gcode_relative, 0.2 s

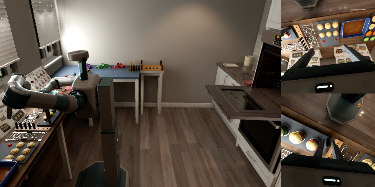R 437 -81 73, -1 0 -100, -29 96 0, 30. L 479 272 356, 33 -1 -94, 1 100 -1, 126. Base. Camera -367 1487 1057, -1 -91 -42, -100 1 1

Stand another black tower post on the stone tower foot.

T1 G91 G1 X0.5 Y-0.2 Z12.6
